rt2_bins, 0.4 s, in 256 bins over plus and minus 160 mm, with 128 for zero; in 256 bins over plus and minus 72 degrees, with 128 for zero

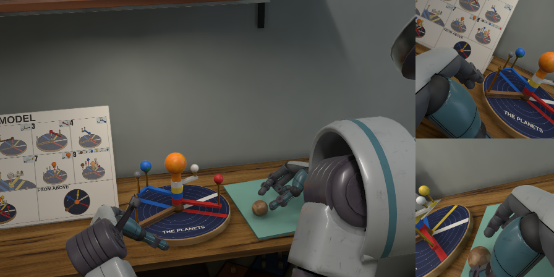R 568 180 57, -7 83 -56, 100 8 0, 34, tips 22 21 153, 22 95 154, 9 54 93. L 418 533 103, 48 -63 -61, -82 -57 -5, 119, tips 21 14 152, 30 -130 154, 6 -130 155. Base. Camera -573 572 757, 90 -18 -40, -20 -98 -2

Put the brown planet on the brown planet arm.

0 127 139 114 128 128 128 183 128 128 128 128 128 128 128 128 128 128 128 128 128 128 128 0 128 128 128 128 128 128 128 128 128 128 128 128
